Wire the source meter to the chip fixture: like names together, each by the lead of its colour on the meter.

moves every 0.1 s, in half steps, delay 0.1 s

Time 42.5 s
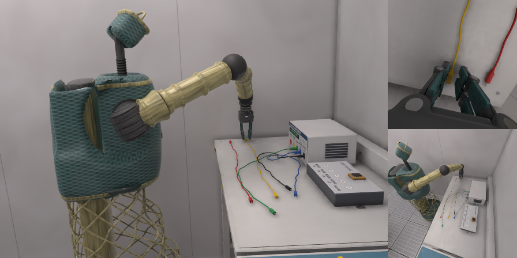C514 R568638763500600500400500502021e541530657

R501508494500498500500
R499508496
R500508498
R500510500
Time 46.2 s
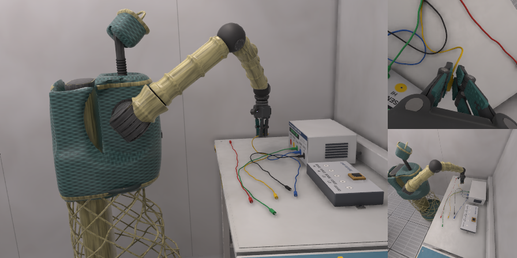C514 R583621713499600499461500592011e535498625

R541514446500542500500
R544520464500534498500
R545524474500526498500
R548530483500514498500
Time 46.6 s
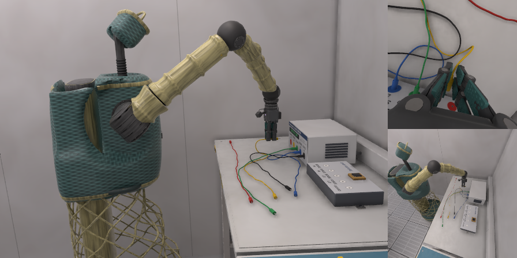C514 R593625699499600500496500600011e537499620

R549534491
R540530497e524534501
R526520498
hold
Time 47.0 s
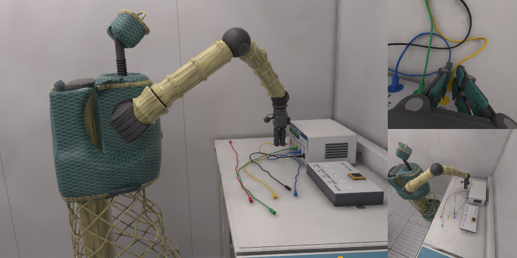C514 R602631697499600500500500600011e541504621

hold
R498500502
hold
R500500500
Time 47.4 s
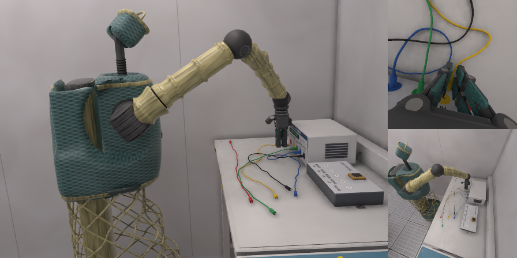C514 R604632697500600500500500600011e542506621

hold
hold
hold
hold
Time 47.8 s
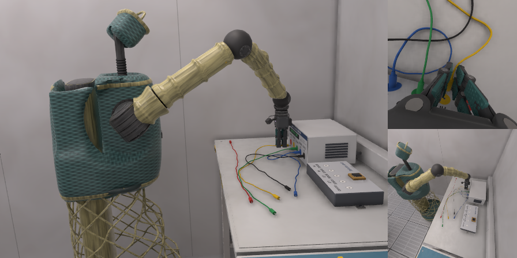C514 R604632697500600500500500600011e542506621

hold
hold
hold
hold
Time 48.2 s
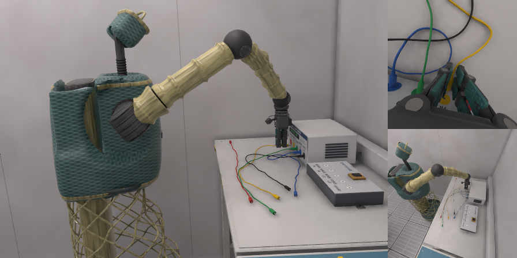C514 R604632697500600500500500600011e542506621

R504500499
R508498499
R510498499
R510500501
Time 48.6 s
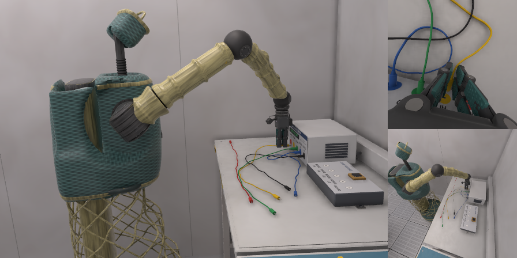C514 R605632697500600500500500600011e542506621

R510500501
R510500501
R510500501
R510498501
